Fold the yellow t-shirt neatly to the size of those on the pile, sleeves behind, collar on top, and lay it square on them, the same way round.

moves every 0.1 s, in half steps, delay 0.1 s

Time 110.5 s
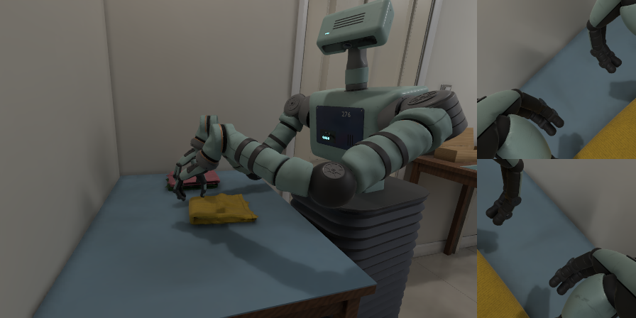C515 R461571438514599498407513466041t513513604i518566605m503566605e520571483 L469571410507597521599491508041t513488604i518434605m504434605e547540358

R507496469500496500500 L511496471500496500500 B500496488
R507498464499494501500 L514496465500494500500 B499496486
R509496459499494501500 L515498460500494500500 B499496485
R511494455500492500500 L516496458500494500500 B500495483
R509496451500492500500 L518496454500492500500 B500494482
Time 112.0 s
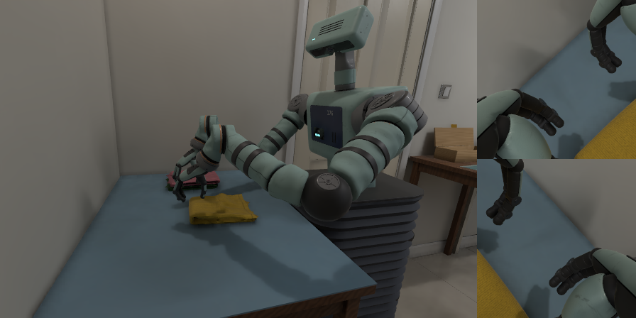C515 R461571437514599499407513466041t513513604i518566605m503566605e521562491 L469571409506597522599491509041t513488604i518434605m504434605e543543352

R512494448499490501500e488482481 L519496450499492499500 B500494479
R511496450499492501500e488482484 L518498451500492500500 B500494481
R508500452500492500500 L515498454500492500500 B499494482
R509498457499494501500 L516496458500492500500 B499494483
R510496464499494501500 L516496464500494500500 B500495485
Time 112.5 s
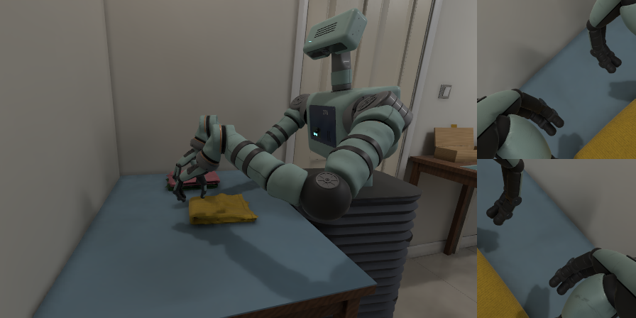C515 R461571437514599499407513465041t513513604i518566605m503566605e522557495 L469571408507597522599491509041t513488604i518434605m504434605e542542350

R509494468500494500500 L513496469500496500500 B500496487
R506496471499496499500 L510498472499496499500 B500497488
R505496476499496501500 L510498478499496499500 B500497490
R505496485 L508496485500496500500 B500497493
R505498490500498500500 L506496492 B500498495
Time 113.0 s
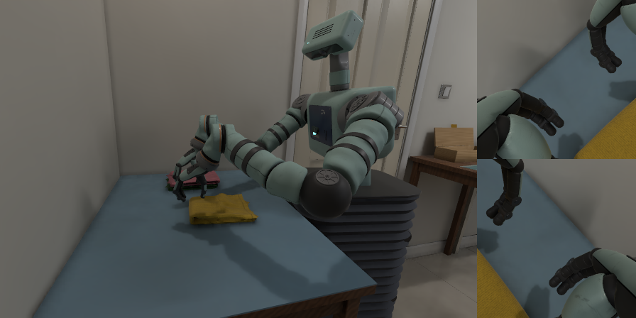C515 R461571437514599499407513466041t513513604i518566605m503566605e522555496 L469571408507597522599491509041t513488604i518434605m504434605e542541350

L504496496
R501496499
hold
hold
hold
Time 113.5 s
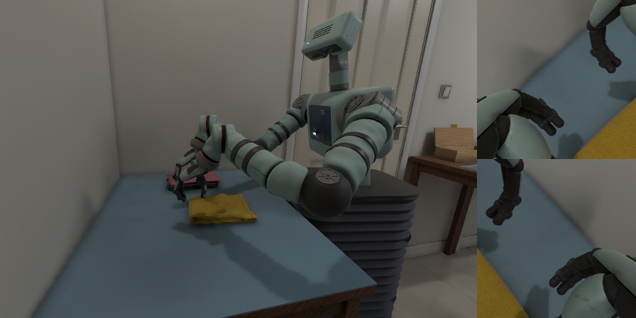C515 R461571437514599499407513466041t513513604i518566605m503566605e522554496 L469571408507597522599491509041t513488604i518434605m504434605e542541350

hold
R503500503 L503500503
R503504503e492498512 L503504503
R504510504e491500519 L501510504
R504514507e495502521 L501514504
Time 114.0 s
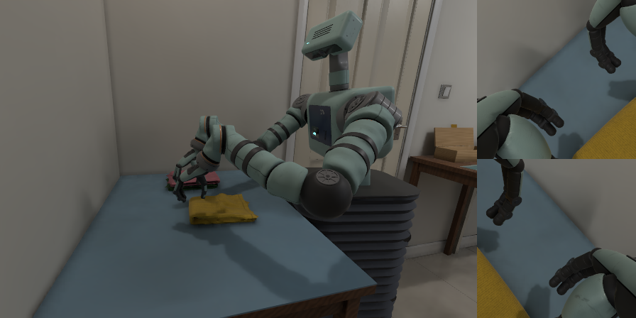C515 R461572437514599499407513466041t513513604i518566605m503566605e522554497 L469571409507597522599491509041t513488604i518434605m504434605e542541350

R505518509499500501500e495502524 L501518504
R505522509e492500529 L501524504500500497500
R505526509499500501500e490500531 L501528507
R505528509e492498529 L500528506
R505528509e490496528 L501528504
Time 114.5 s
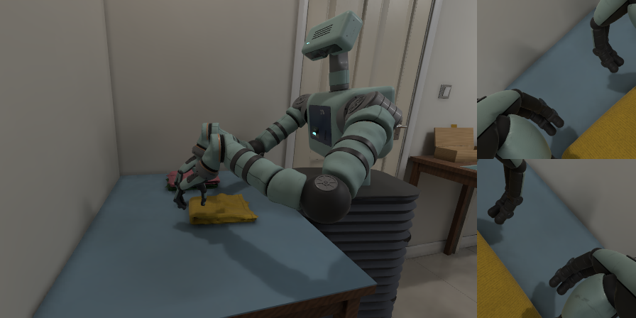C515 R461579439513599498407511466041t513513604i518566605m503566605e520555506 L469579410509597522599489509041t513488604i518434605m504434605e543545352

R505528509499502501500e490494528 L503528506
R504528507e490494525 L503528506
R503524506e491492519 L501524504500502500500
R503520503499500501500e495498510 L501520501
R503516503 L501516501501500499500
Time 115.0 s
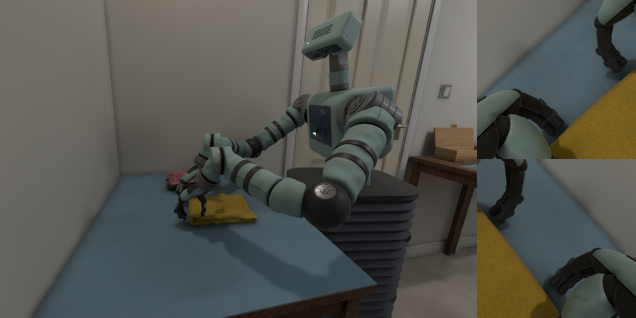C515 R462587440512599497406510466041t513513604i518566605m503566605e518554512 L469587410509597522599489508041t513488604i518434605m504434605e544549353

R503512503 L503512503
R503506503 L501506501
R503504503 L501504501
Rt499499501
Rt499498501
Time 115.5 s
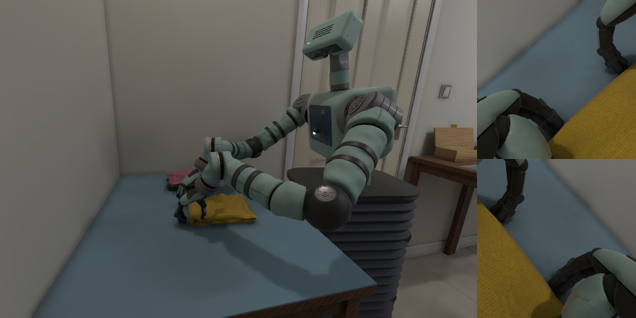C515 R462589440511599497406510466040t513513604i518566605m503567605e518555513 L469589410509597523599489508041t513488604i518434605m504434605e545550354

Lm499500501
hold
R501504501501500501500
Rt498497500 Lm499499502
hold
L503504500499500499500m500499502
hold
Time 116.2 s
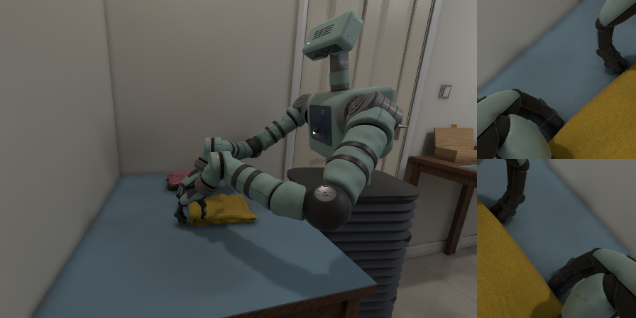C515 R462589440511599498406510466040t513513605i518566605m503566605e518554512 L469589411509597523599489508042t513488604i518434605m503434605e545550354

Lm500498501
Rt499503500i500496500m500496500 Lt500496500i500504500m500504500
Rt500504500i500495500m500495500 Lt500495500i500505500m500505500
Rt500505500i500495500 Lt500495500i500505500
Ri500495500m500495500 Lt500495500i500505500m500505500
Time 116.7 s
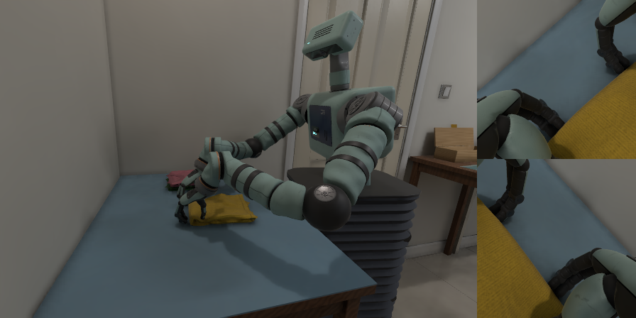C515 R462590440511599498406510466036t513514604i518562605m503563605e518554512 L469589411509597522599489508037t513487605i518437605m504437605e544550354

Ri500495500m500495500 Lt500495500i500505500m500505500
Rt500505500i500495500 Li500505500
Ri500495500m500495500 Lt500495500i500505500m500504500
Rt500506500i500495500m500495500 Lt500494500i500505500m500504501
Rt500501500i500495500m500495500 Lt500493500i500505500m500504501
